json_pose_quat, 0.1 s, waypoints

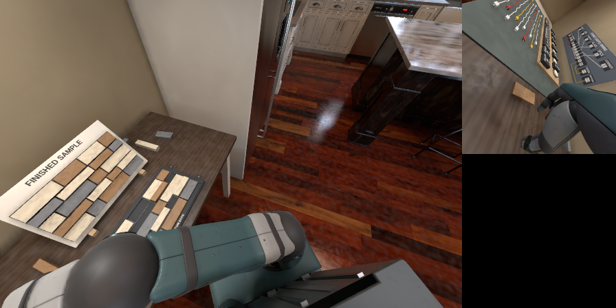R 70 698 911, 30 11 -95, -38 92 -1, 35, tips 15 13 124, 15 81 126, 7 43 74. Base. Camera 10 149 1573, 57 -20 -80, -33 -94 0
{"arm": {"position": [0.070, 0.698, 0.911], "rotation": [0.159, -0.193, 0.968, 0.027], "gripper": 0.035, "thumb": [0.015, 0.013, 0.124], "index": [0.015, 0.081, 0.126], "middle": [0.007, 0.043, 0.074]}, "base": [0.000, 0.000, 0.000]}

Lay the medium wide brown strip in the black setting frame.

{"arm": {"position": [0.020, 0.772, 0.908], "rotation": [0.206, -0.274, 0.937, 0.060], "index": [0.015, 0.082, 0.126], "middle": [0.007, 0.043, 0.073]}, "base": [0.000, 0.000, -0.001]}
